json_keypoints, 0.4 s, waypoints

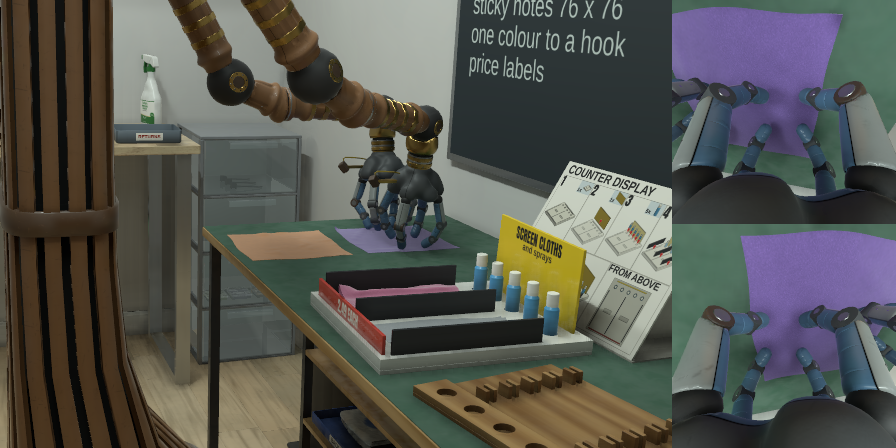R 697 84 26, 0 17 -99, 71 70 12, 65, tips 0 -42 179, 42 0 179, 0 42 179, -42 0 179. L 697 230 26, 0 -18 -98, -71 69 -13, 65, tips 0 42 179, 42 0 179, 0 -43 179, -42 0 179. Base. Camera -241 -1868 548, 35 91 -23, 94 -35 4
{"right": {"points": [697.1, 62.9, 144.2, 666.9, 54.1, 20.9, 726.9, 113.0, 31.1], "thumb": [0.0, -42.1, 179.0], "index": [42.0, -0.1, 178.8], "middle": [-0.2, 42.1, 179.0], "ring": [-42.3, -0.1, 178.9]}, "left": {"points": [697.1, 251.9, 143.7, 666.9, 259.6, 20.2, 727.3, 200.5, 31.1], "thumb": [0.0, 42.2, 178.7], "index": [42.3, -0.1, 178.6], "middle": [-0.3, -42.5, 179.1], "ring": [-42.3, 0.1, 178.9]}, "base": [0.0, 0.0, 0.000]}

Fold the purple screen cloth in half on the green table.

{"right": {"points": [696.8, 63.0, 140.1, 667.0, 54.4, 16.7, 726.8, 113.1, 27.1], "thumb": [0.0, -42.2, 179.0], "index": [42.1, -0.1, 178.7], "middle": [-0.2, 42.2, 179.0], "ring": [-41.7, -0.1, 178.9]}, "left": {"points": [696.7, 251.8, 139.6, 666.7, 259.6, 16.1, 727.0, 200.6, 27.0], "thumb": [0.0, 41.5, 178.7], "index": [42.4, -0.1, 178.6], "middle": [-0.3, -42.6, 179.0], "ring": [-42.4, 0.1, 178.9]}, "base": [0.0, 0.1, 0.000]}
